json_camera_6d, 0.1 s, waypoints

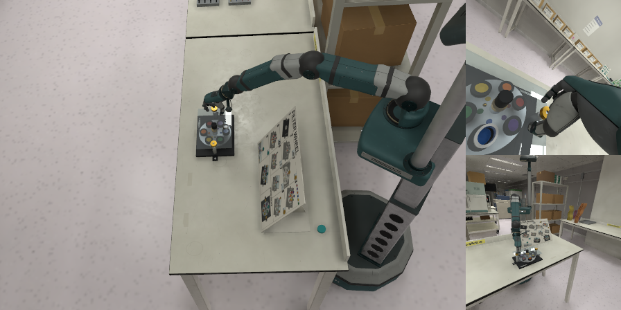R -83 -194 1973, 6 51 86, -93 -27 23, 32, tips 15 15 124, 15 80 126, 7 43 74. Base. Camera 2565, -6 -52 -85
{"arm": {"position": [-0.083, -0.194, 1.973], "rotation": [-0.351, 0.813, -0.465, -0.935, -0.274, 0.226], "gripper": 0.032, "thumb": [0.015, 0.015, 0.124], "index": [0.015, 0.080, 0.126], "middle": [0.007, 0.043, 0.074]}, "base": [0.000, 0.000, 0.000]}

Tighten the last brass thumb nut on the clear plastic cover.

{"arm": {"position": [-0.065, -0.196, 1.970], "rotation": [-0.366, 0.808, -0.462, -0.929, -0.286, 0.234], "gripper": 0.032, "thumb": [0.015, 0.015, 0.124], "index": [0.015, 0.080, 0.126], "middle": [0.007, 0.043, 0.074]}, "base": [0.000, 0.000, 0.000]}
